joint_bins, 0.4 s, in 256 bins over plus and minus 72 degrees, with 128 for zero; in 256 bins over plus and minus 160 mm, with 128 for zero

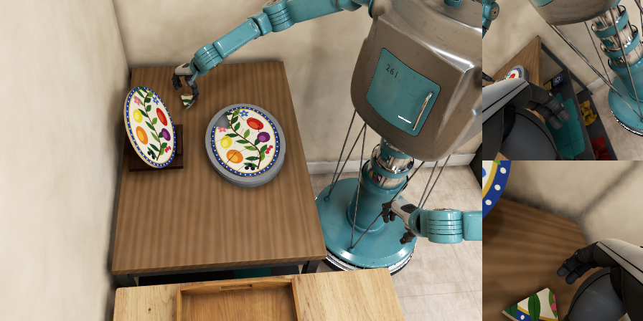R joints 38 52 -36 70 22 -78 89, 492 -573 45, 0 0 -100, 20 -98 0, 72, tips 15 3 124, 24 90 126, 7 90 125. L joints 62 67 -76 108 109 -66 -77, 358 252 118, 0 0 -100, 29 96 0, 52, tips 15 -13 124, 24 -80 126, 6 -80 126. Torso joints 334. Base. Camera 1029 468 1107, -38 -50 -78, -81 59 2

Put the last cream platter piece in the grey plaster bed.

129 126 124 123 128 133 130 163 128 133 128 128 125 128 128 123 128 128 128 128 128 128 128 128 141 128 128 128 128 128 128 128 128 128 129 128 128 128
